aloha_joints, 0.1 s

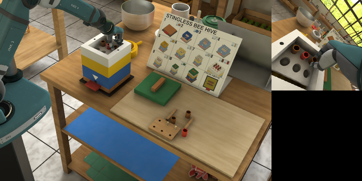R joints -83 30 99 11 0, 122 622 206, 1 4 -100, 12 99 4, 9, tips 15 29 125, 15 61 126, 6 45 63. Torso joints 708. Base. Camera 904 -393 1053, -41 63 -66, 82 57 4
[-1.448, 0.531, 1.727, 0.195, -0.002, 0.09, 0.015, 0.029, 0.125, 0.015, 0.061, 0.126, 0.006, 0.045, 0.063, 0.708, 0.000, 0.000, 0.000]

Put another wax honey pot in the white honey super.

[-1.447, 0.536, 1.727, 0.190, -0.003, 0.00, 0.016, 0.039, 0.122, 0.016, 0.053, 0.124, 0.006, 0.045, 0.063, 0.708, 0.000, 0.000, 0.000]
